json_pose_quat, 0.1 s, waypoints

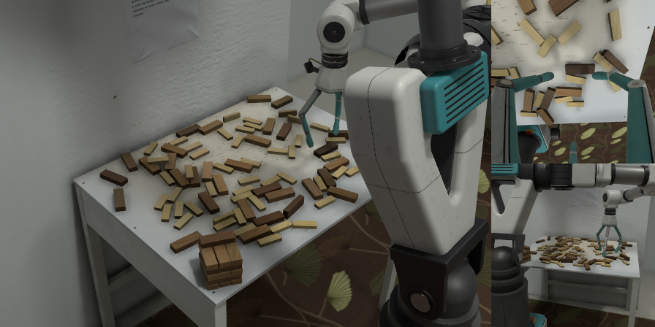R 475 -368 55, -7 1 -100, -60 -80 3, 145, tips 0 -49 199, 43 25 199, -119 69 177. Base. Camera -222 681 881, 55 -59 -59, -73 -69 1
{"arm": {"position": [0.475, -0.368, 0.055], "rotation": [0.006, 0.949, -0.314, -0.037], "gripper": 0.145, "thumb": [0.000, -0.049, 0.199], "index": [0.043, 0.025, 0.199], "middle": [-0.119, 0.069, 0.177]}, "base": [0.000, 0.000, 0.000]}

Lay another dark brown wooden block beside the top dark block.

{"arm": {"position": [0.477, -0.382, 0.048], "rotation": [0.009, 0.950, -0.311, -0.035], "thumb": [0.000, -0.050, 0.199], "index": [0.044, 0.025, 0.199], "middle": [-0.118, 0.069, 0.178]}}
